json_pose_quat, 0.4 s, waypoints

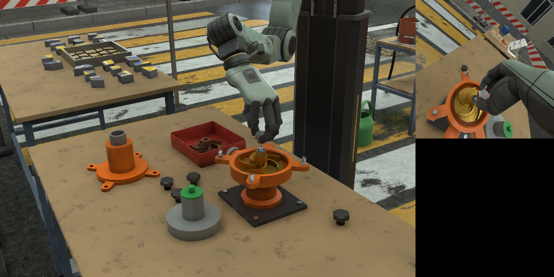R 629 229 977, 0 0 -100, 32 95 0, 25, tips 20 34 148, 31 78 150, 8 79 150, -13 51 67. Base. Camera 1483 853 1440, -66 -62 -41, -67 74 -5
{"arm": {"position": [0.629, 0.229, 0.977], "rotation": [0.001, 0.161, 0.987, 0.001], "gripper": 0.025, "thumb": [0.020, 0.034, 0.148], "index": [0.031, 0.078, 0.150], "middle": [0.008, 0.079, 0.150], "ring": [-0.013, 0.051, 0.067]}, "base": [0.000, 0.000, 0.000]}

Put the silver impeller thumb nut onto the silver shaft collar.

{"arm": {"position": [0.629, 0.229, 0.973], "gripper": 0.011, "thumb": [0.022, 0.052, 0.143], "index": [0.030, 0.068, 0.147], "middle": [0.008, 0.070, 0.147]}}
